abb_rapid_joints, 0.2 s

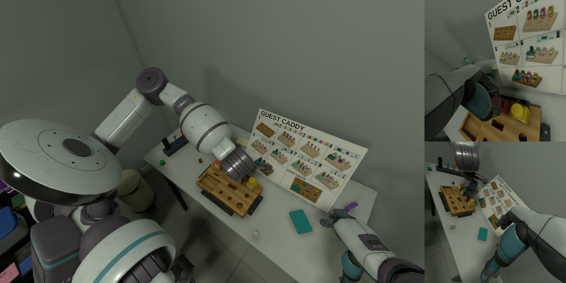R joints 25 69 60 116 103 -106 -14, 453 -566 1064, 0 1 -100, 83 56 0, 119, tips 21 -14 152, 30 130 154, 6 130 155. L joints 146 0 -101 107 86 -104 144, 591 -186 910, -1 0 -100, -75 -67 1, 18, tips 21 -36 153, 34 -74 155, 9 -76 154. Torso joints 279. Camera 221 -454 1634, 45 50 -74, 63 -76 -13
T_ROB_R: MoveAbsJ [25.2,69.1,59.6,115.6,102.6,-105.8,-14.0], vmax, fine, tool0;
T_ROB_R: g_MoveTo 119.0;
T_ROB_R: Set_thumb [21.3,-13.6,151.9];
T_ROB_R: Set_index [29.9,129.6,153.6];
T_ROB_R: Set_middle [5.8,130.3,154.5];
T_ROB_L: MoveAbsJ [146.3,0.2,-101.2,107.0,85.7,-104.4,144.5], vmax, fine, tool0;
T_ROB_L: g_MoveTo 18.2;
T_ROB_L: Set_thumb [21.4,-36.3,153.3];
T_ROB_L: Set_index [33.9,-73.5,154.7];
T_ROB_L: Set_middle [9.1,-76.2,154.4];
Set_torso [279.3];

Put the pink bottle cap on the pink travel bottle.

T_ROB_R: MoveAbsJ [25.3,69.2,59.6,115.5,102.6,-105.8,-14.0], vmax, fine, tool0;
T_ROB_R: Set_thumb [21.2,-13.5,151.9];
T_ROB_R: Set_index [30.0,129.5,153.6];
T_ROB_L: MoveAbsJ [146.9,3.4,-101.5,111.9,78.9,-98.1,131.8], vmax, fine, tool0;
T_ROB_L: g_MoveTo 2.5;
T_ROB_L: Set_thumb [22.4,-52.2,149.3];
T_ROB_L: Set_index [32.9,-66.0,152.7];
T_ROB_L: Set_middle [8.5,-69.2,151.9];
Set_torso [278.3];
